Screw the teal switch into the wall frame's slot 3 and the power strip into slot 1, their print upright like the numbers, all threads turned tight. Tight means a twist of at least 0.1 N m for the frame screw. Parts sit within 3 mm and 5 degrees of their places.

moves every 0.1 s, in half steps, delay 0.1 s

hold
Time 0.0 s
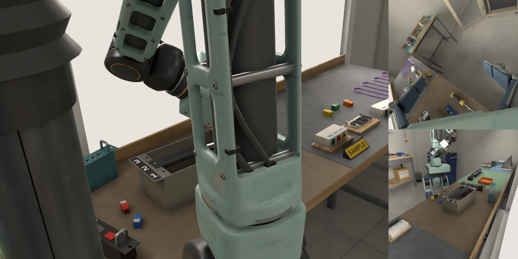C526 R535580405580556519495538407138e509493325

E500502
E500506
E500508
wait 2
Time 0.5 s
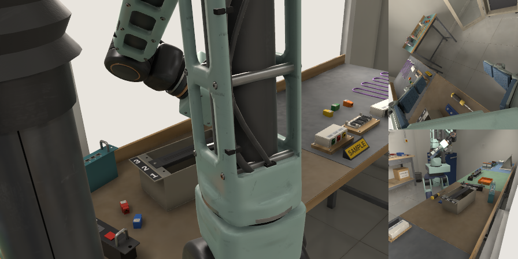C526 R535580405580556519495538407138e509493325

hold
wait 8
Re510500505
hold
hold
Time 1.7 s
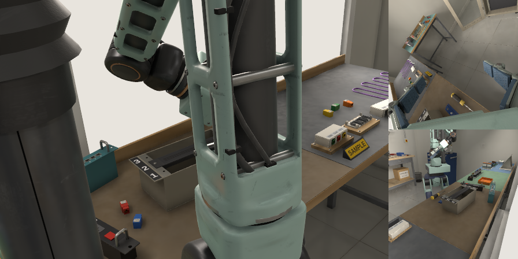C526 R534581405580557519495537407138e510493326

hold
Re508500503
hold
hold
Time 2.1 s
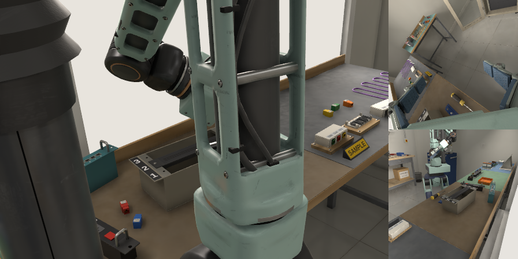C526 R535581405580557519495537407138e511493326

hold
hold
hold
B501498502
B503495505
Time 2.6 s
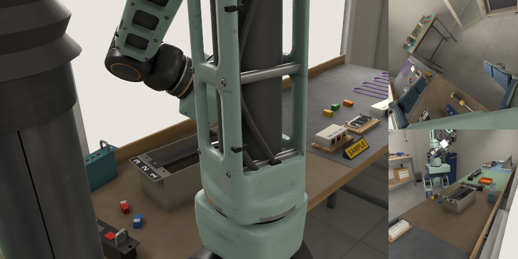C526 R535581405580557519495538407138e511493326

B505491508
B508488511
B510484514
B512481518
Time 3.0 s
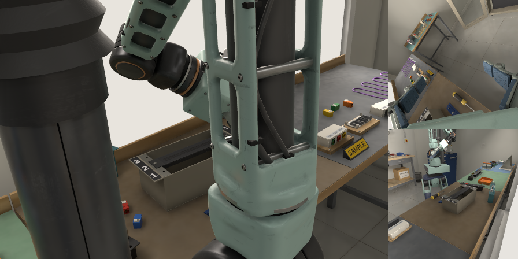C526 R537581410580556522499538407138e515493330

B513479520
B515476523
B516473525
B518471527
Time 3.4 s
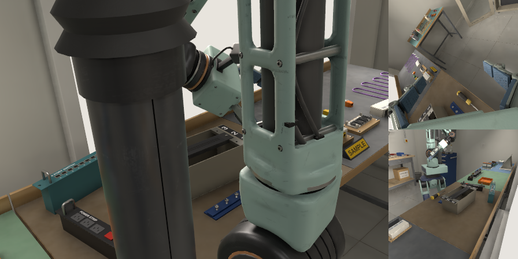C526 R539581418578556527505538407138e524493338

B519469529
B521467531
B522465533
B523464534
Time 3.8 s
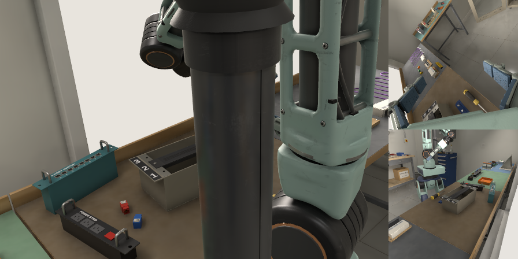C526 R543581433575556535515538408138e535493349

B524463535
B524463535
B524462536
B524462536
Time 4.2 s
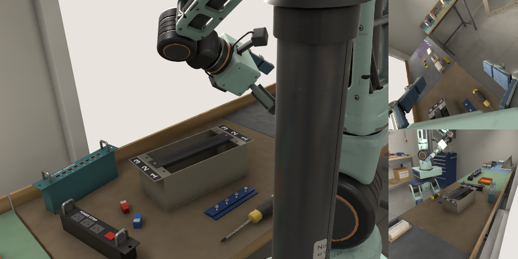C526 R545581448570556543524538411138e546493364

B524462536
B524463535
B523464535
B522465533
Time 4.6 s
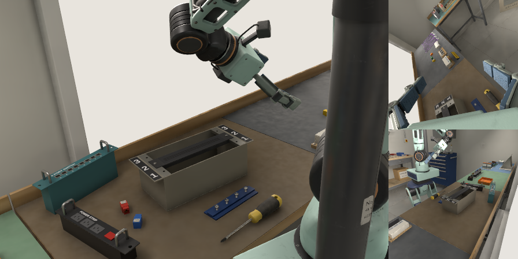C526 R545581462566557549533537413138e555493380

B521466532
B520468530
B519470528
B518472526
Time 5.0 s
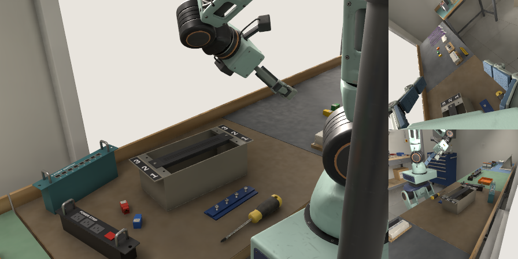C526 R544581477561557556542537417138e562493395

B516475524
B514477522
B512480519
B511483516
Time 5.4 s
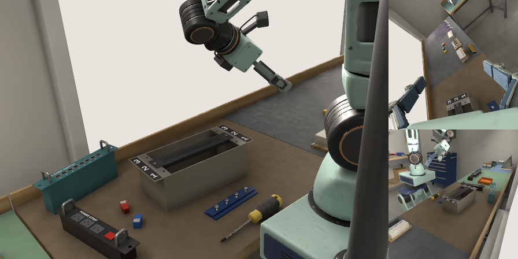C526 R543581485557557559546537420138e566493405

B509486513
B506489510
B504493507
B502496504
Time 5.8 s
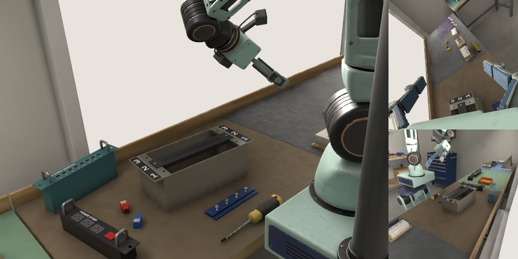C526 R542581489555557561549537421138e568493411

hold
hold
hold
hold
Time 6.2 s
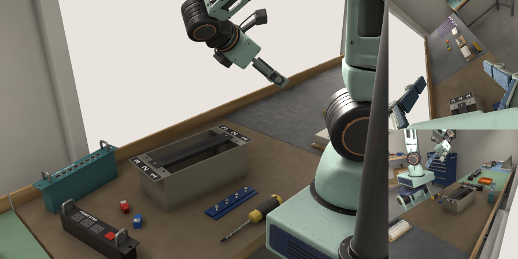C526 R542581489555557561549537421138e568493411

hold
R483502498499508513497
R463506494500516527490
R443512490499528541500
R428514488499536552483
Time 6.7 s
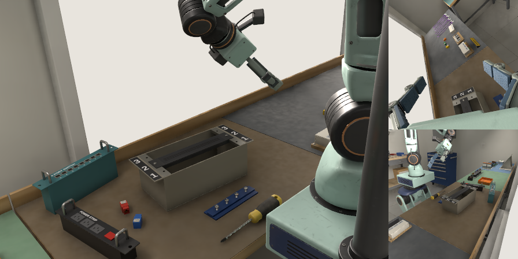C526 R535582488551566555531545416138e566493411

R418514487497544558500
R415514488493550557476
R413514488490554555500
R413514488489556552480
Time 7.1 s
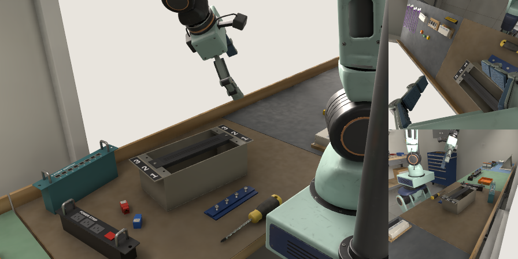C526 R519584486538584539486546413120e559493413

R414514486486558549500
R417514486483560544493
R414514486479562540500
R412516485476564537491
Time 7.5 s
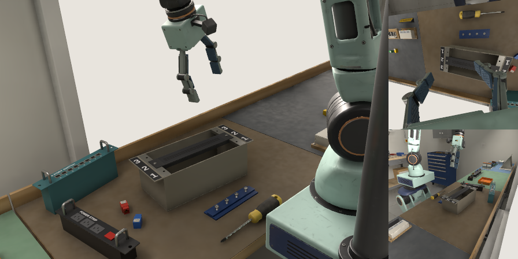C526 R498588483516598513431520431100e549495417

R414514486471564533500
R415514488469564529491
R415514488466564524500
R415512485462564520492
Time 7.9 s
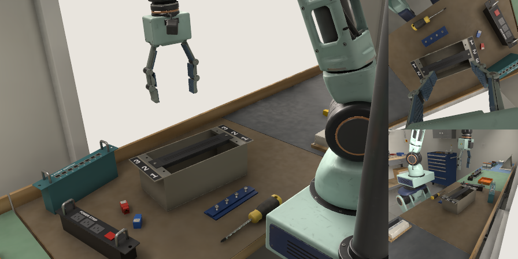C526 R481590481497600491406494466085e539500424

R415512485457564516500
R415512485454562513492
R414514486452560509500
R417512486451558505492e451542545
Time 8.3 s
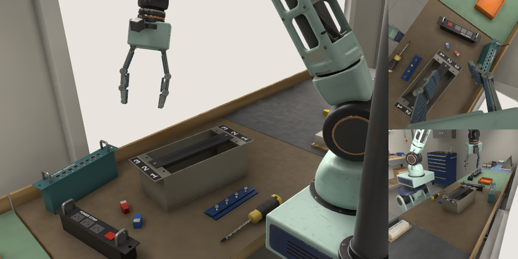C526 R462593478476591467403481517071e528507434

R420512486448552502500
R425510488450546499496
R444508491459534499500
R464506493472522499500
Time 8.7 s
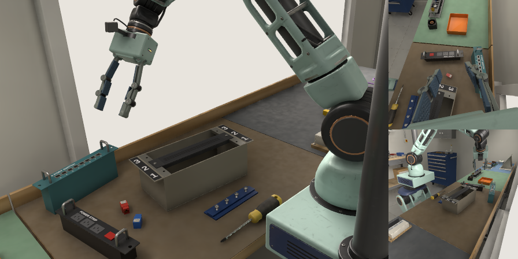C526 R444595475459574447419496558062e520516443

R481502494486512498500
hold
hold
hold
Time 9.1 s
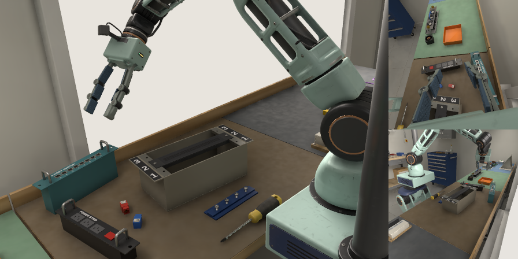C526 R441595475456571445422500562062e519518445

R491516508
R480530517
R465548528
R454560537
